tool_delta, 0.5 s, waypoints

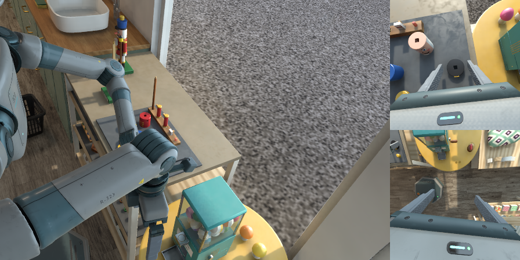R -7 686 396, 0 100 0, 33 0 -94, 128. L 0 1129 959, 42 87 26, 52 0 -86, 78. Base. Camera 1168, 11 67 74, 99 -16 0

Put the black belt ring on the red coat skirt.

R500499500 L495500510500500500499 B500500500
